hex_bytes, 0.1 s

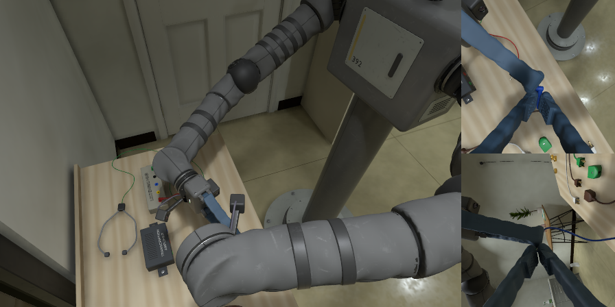R 18 596 242, 64 9 -76, -4 100 9, 1. L 20 598 206, 15 93 35, 93 -2 -36, 3. Camera 784, 0 78 63, 100 0 0

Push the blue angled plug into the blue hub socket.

800800800800800800FFF7F48097E0800800800DAC
